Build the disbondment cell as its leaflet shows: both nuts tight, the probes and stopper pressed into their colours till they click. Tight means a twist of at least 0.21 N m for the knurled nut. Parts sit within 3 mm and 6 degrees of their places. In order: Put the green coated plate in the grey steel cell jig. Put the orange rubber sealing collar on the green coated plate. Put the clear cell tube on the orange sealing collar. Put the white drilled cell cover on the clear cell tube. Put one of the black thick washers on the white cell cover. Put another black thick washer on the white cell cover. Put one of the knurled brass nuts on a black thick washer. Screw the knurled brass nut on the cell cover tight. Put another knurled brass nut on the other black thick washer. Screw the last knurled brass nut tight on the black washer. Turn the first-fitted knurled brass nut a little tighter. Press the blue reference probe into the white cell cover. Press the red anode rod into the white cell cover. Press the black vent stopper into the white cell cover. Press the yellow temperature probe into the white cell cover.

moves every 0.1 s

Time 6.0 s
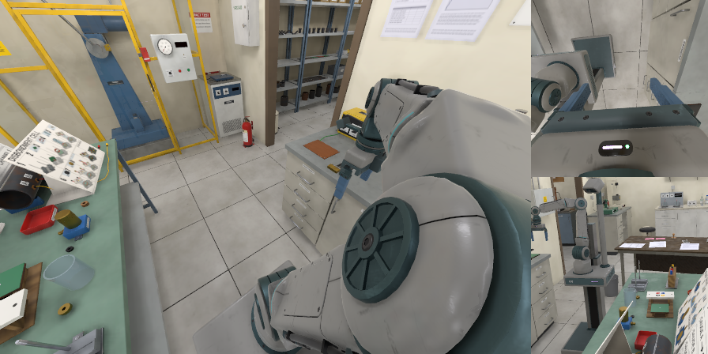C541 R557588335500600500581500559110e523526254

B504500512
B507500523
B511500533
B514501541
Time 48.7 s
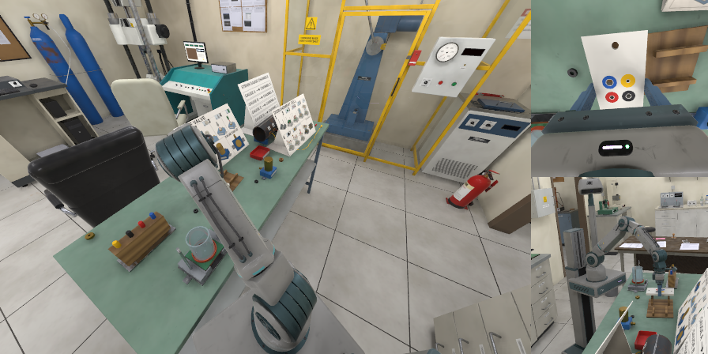C541 R431649398500600500546500589084e458553324

R497474482500515500500
R495476475500518500500
R495480470500519500500
R495483468500519500500
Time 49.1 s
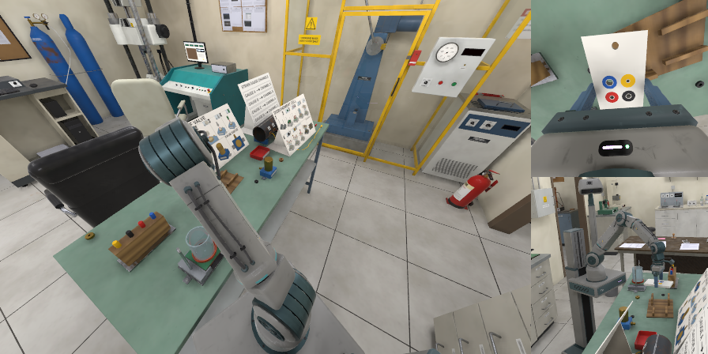C541 R429640387500600500568500574084e459546314

R495484467500519500500
R495485466500519500500
R497486466500519500500
R499486466500519500500e507486471
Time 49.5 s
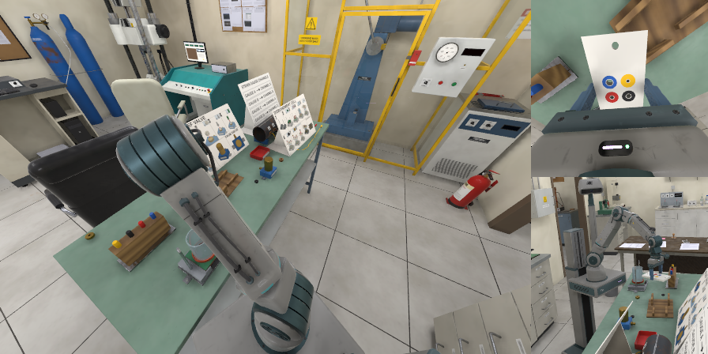C541 R428635375500600500584500554084e462539302

R500486466500518500500
R501486465500518500500
R504486466500519500500
R505485467500519500500
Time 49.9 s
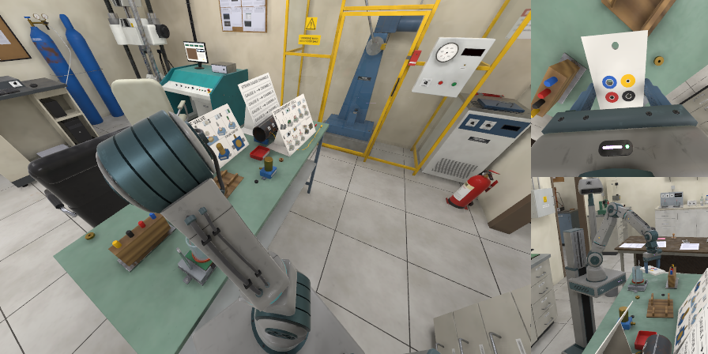C541 R428629360500600501596500529084e468533290

R506485467499519500500
R508486467499519500500
R511486467500519500500
R512486468500519500500
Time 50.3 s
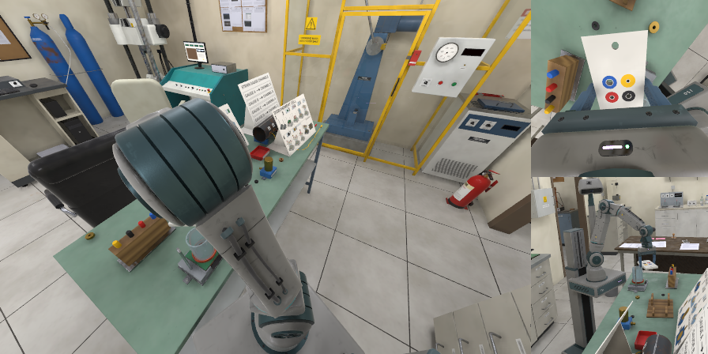C541 R432623346500600501600500501084e480527282

R513487468500519501500
R514487469500519500500
R515488469499519500500
R514491469499518500500
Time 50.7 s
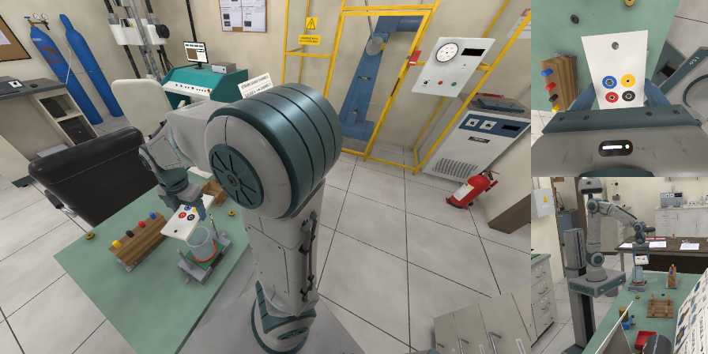C541 R438617331500600500595500470084e500523281

R513497474500515500500
R510501480500512500500
R506505487499509500500
R503508493500506500500
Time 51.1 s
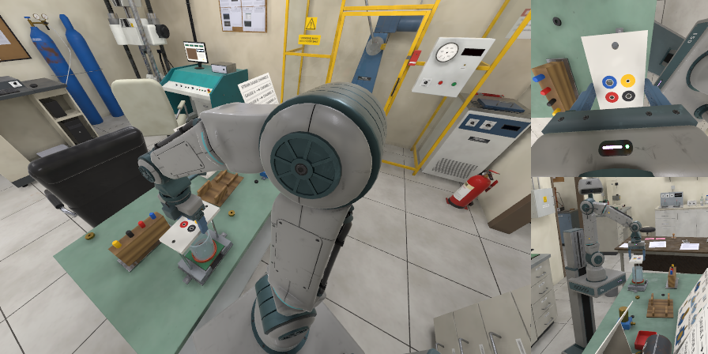C541 R442618323500600500590500456084e511523284

R501512496500505500500
R501514498500504500500
R501510500
hold
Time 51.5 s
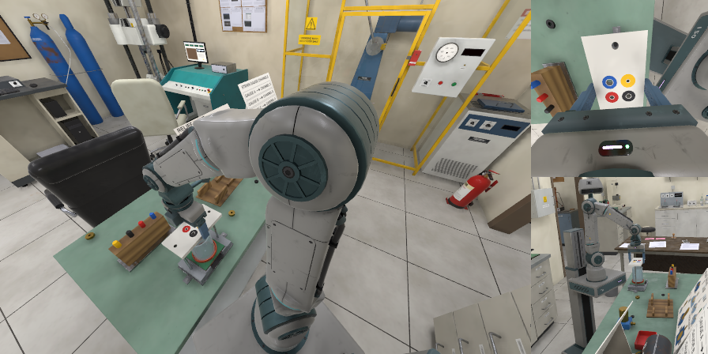C541 R443623322501600501587500451084e509523283

hold
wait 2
R500500500
R501502501
R501504501
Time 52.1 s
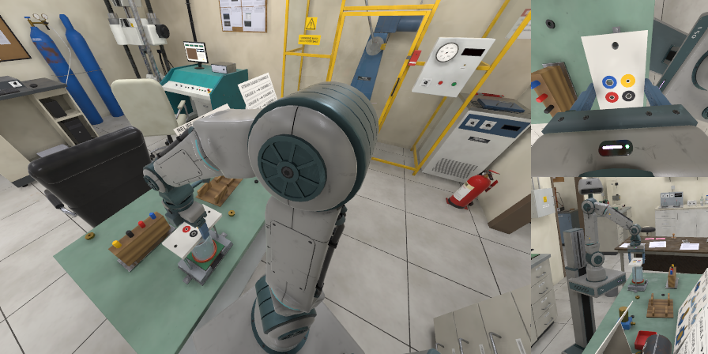C541 R443624323500600501587500451084e509523283

R501505501
R500505500
R500505500
R501505500
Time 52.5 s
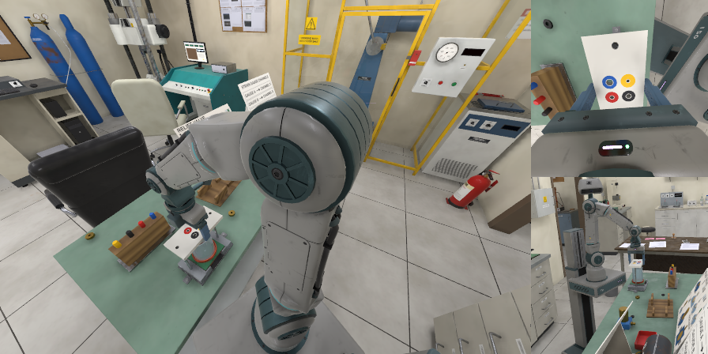C541 R443626323500600500587500451084e507523282

R501505500
R500505500
R501505500
R501505500
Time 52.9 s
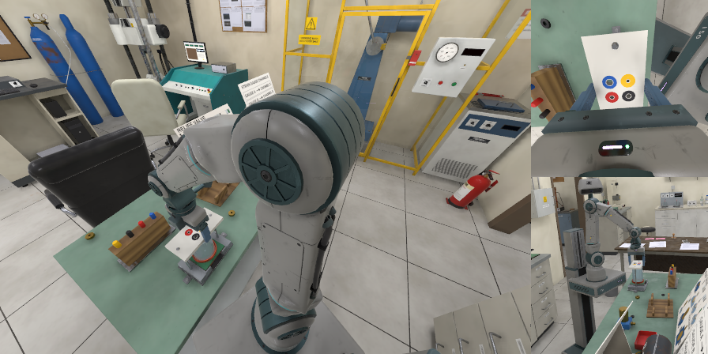C541 R443628323500600500587500451084e505523282

R501505500
R501505500
R501507500
R500499500500500500500
